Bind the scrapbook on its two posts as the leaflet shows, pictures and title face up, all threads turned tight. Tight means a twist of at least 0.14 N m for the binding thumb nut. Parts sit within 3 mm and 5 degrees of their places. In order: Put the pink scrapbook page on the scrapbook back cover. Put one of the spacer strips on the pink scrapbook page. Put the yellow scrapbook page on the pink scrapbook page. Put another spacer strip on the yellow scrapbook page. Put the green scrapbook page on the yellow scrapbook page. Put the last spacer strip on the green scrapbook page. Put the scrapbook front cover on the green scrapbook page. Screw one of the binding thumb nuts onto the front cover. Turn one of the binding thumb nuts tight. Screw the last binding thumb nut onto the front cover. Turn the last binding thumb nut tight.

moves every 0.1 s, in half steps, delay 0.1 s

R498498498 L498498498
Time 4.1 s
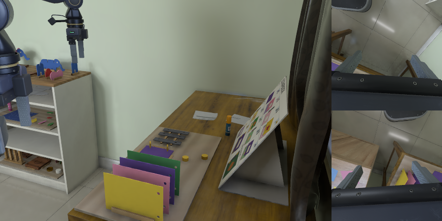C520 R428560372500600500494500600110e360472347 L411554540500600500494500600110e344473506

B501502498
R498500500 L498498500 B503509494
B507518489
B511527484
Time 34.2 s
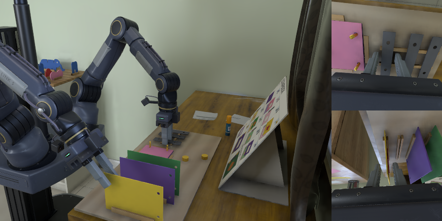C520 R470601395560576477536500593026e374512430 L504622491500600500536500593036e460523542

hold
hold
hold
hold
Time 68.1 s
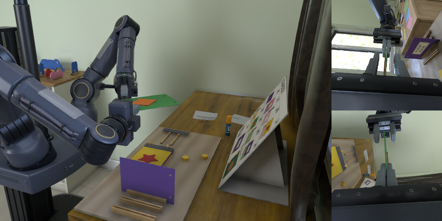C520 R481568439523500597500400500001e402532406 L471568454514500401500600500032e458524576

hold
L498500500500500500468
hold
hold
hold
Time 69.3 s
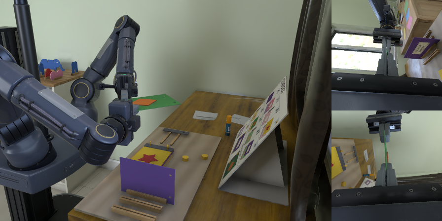C520 R481568439523500597500400500001e402532406 L471569454515500401500600500001e458524576

hold
hold
hold
hold
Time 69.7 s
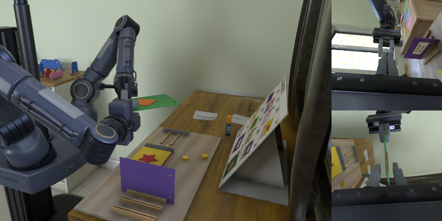C520 R481568440523500597500400500026e402532407 L471569454514500401500600500001e458524576

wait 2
R497500490
R492500476
R489500459498502500500 L500504500498496500500
R487498449496502498500 L500512498498492500500
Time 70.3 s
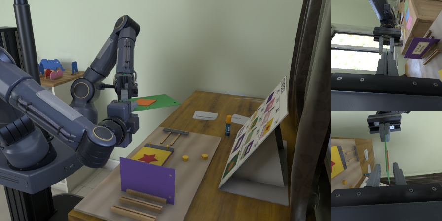C520 R480568436523500597500400500026e402533406 L471569454515500401500600500001e458524576

R487500449488504499500 L502526496498484502500
R489502457482506499500 L506538494498476502500
R494504472474510498500 L506552494498468502500
R497506484470512498500 L507560492498464502500
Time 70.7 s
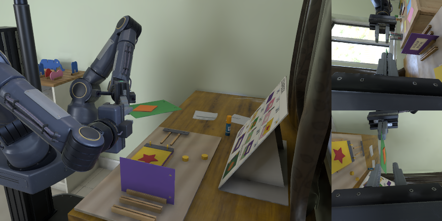C520 R478569426527510596500401510026e400533405 L472575453528499404499600498001e460524570

R499504492468514498500 L508562494498462502500
R499506490466514498500 L510562493498462502500
R499504490466514498500 L508562494498462502500
R499504492466514498500 L508562494498462502500
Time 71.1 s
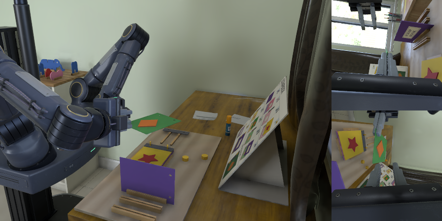C520 R478571423537531588501406534026e394526410 L474588451553498415498600496001e470531549

R499504490466514498500 L506562496496464502500
R499504490466514498500 L504560496496466500500
R499504490466514498500 L504556498498472500500
R499504490466512498500 L502550498498480502500
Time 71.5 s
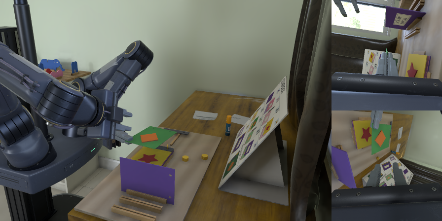C520 R478572421546551573504417555026e388520416 L475602449572498431498600494001e475545525

R499502488464514500500 L502544500498488502500
R499502488466514500500 L500536502
R497500490470512498500 L498524502
R497500490474510498500 L498516502
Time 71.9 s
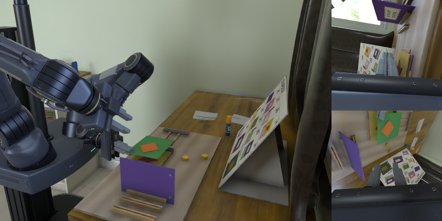C520 R478573418552566554510433573026e382516422 L475611449577498436497600493001e476555515

R500500494482508499500
R500500498488506499500 L500500502500498500500
hold
R498498500496500500500
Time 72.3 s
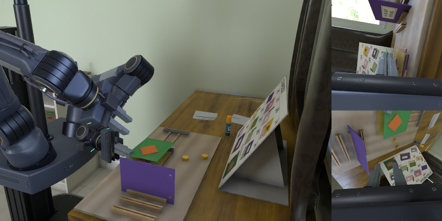C520 R478573416555572542513442580026e378514426 L476612449578498437497600494001e476557514

R498498502
R498498502500500500500
hold
R500498502
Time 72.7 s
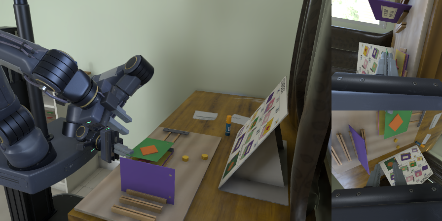C520 R478573416555572542513443581026e377514426 L476612449578498437497600494001e476557514

hold
hold
R498498504
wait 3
L498500502
L498504502
L498508502500502498500
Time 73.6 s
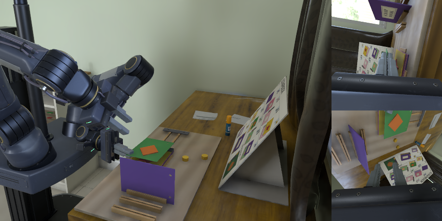C520 R478573416555572542513443581026e377514426 L475613449578498437497600494001e476557513

L498510502
L498510500
L498510500
L498510502
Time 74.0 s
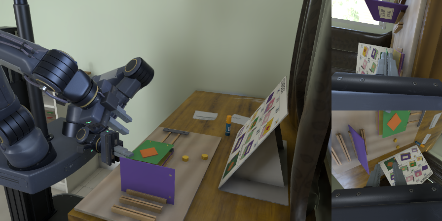C520 R478573416555572542513443581026e377514426 L475615449577497436498600494001e476559512

L498510502
L500508502
L500504502
hold
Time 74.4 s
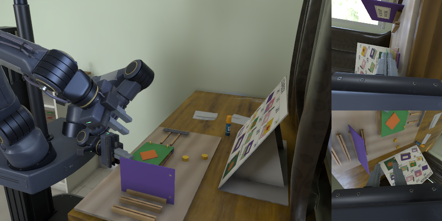C520 R478573416555572542513443581026e377514426 L475617449577497436498600494001e477561511

hold
hold
L498498502500500500510
L498498502500500500507
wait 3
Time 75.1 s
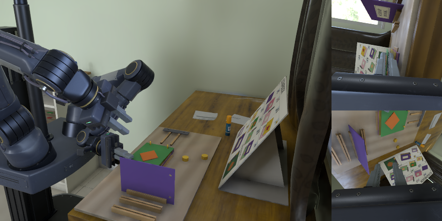C520 R478573416555572542513443581026e377514426 L475617449577497437498600494011e477561511

hold
hold
hold
R498498502496502500500 L496498498
R498498502492504501500 L492498495
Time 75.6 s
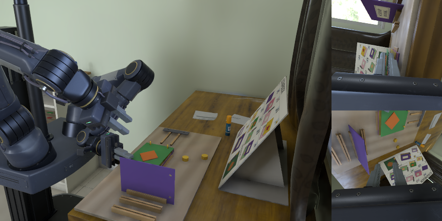C520 R478573416555572542513443581026e377514426 L475617449577498437498600494006e477561511

R496500502484506499500 L485498491
R496502500478508497500 L481498485
R494502498472510498500 L477496483500502500500
R492502499468512500500 L477492481500506500500
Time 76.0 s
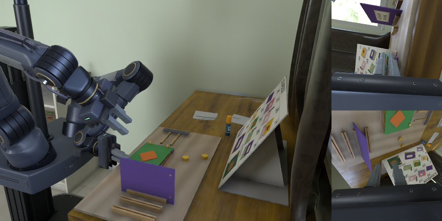C520 R478574416557576532517451586026e374513429 L473617447577498437498600494006e475562508

R492500501468514500500 L479482485504514500500
R492500501468514498500 L483470489508520497500
R492500499468512498500 L488458493510526495500
R492500499468512498500 L490452495512532493500
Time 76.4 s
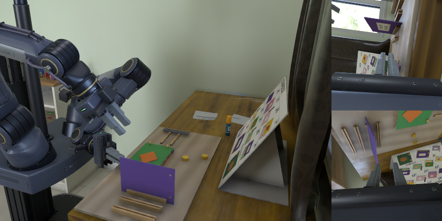C520 R477574415560580508525472593026e368512432 L468614443571499430498600497006e474557510

R490502501468512498500 L492446501515532491500
R484508505470512498500 L492446505519530489500
R473520510478510497500 L497450508523526486500
R463532514484506499500 L505458516525522484500
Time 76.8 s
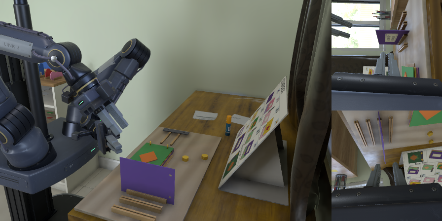C520 R474575415560578484533493594026e363512434 L467603442554504416505600508006e472541525

R455542519 L514470527527518484500
R455544523 L522484537529516486500
R465536518 L531496546533512488500
R477522512 L533502550535508490500
